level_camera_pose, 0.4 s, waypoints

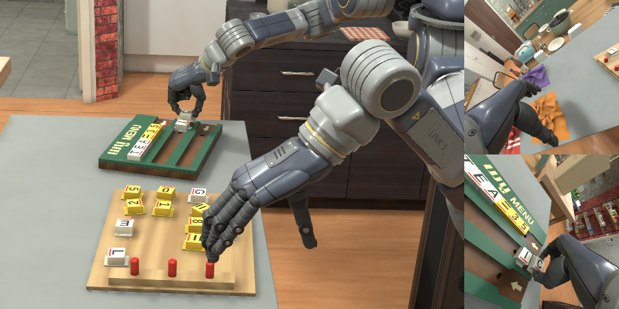R -74 665 1697, 5 95 30, -98 -1 19, 13, tips 15 26 124, 15 64 125, 7 45 62, -10 43 55, -22 42 51. L 58 468 787, 0 100 0, 99 0 14, 96, tips 15 12 123, 21 -106 124, 4 -106 125, -13 -107 122, -28 -104 102. Base. Camera 716, 2 41 91, 100 -5 0
R481666674505595530402499519013t500500500i500500500m500500500r500500500l500500500 L514617447500600500599500514096t500500500i500500500m500500500r500500500l500500500 B500500500

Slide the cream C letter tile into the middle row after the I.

R481667674505595530402499519000t501513497i502487496r500499500
